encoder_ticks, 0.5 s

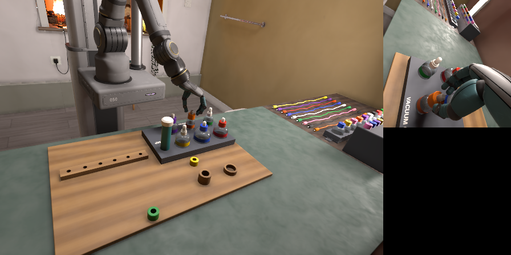R joints -6 12 9 134 81 19 -110, 403 158 842, 0 0 -100, 67 75 0, 28, tips 12 19 104, 18 60 105, 4 60 105. Torso joints 496. Base. Camera 919 -292 1177, -64 57 -51, 60 79 13
1985,2181,2145,3570,2972,2261,793,28,12,19,104,18,60,105,4,60,105,496,0,0,2048

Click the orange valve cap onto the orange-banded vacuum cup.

1983,2177,2143,3568,2959,2262,808,20,13,26,103,18,55,105,4,57,105,496,0,0,2048
